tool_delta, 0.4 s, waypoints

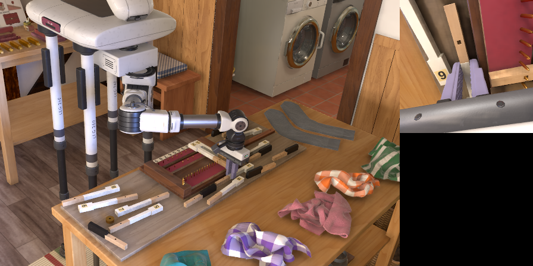R 186 1010 1469, 0 100 0, -72 0 70, 13. Base. Camera 1043, 3 50 87, 100 -7 0

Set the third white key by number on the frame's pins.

R500500494500500500495 B500500500
